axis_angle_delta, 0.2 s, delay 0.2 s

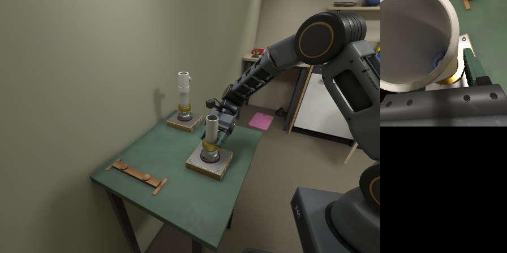R 444 -225 107, 33 70 -63, 90 -43 -1, 60. Camera 404 303 513, 18 -81 -55, -98 -21 -1

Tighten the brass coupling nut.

position: -0.1 0.3 0.1; rotation: 0.00 0.00 -1.00 48.5; gripper: 5.6
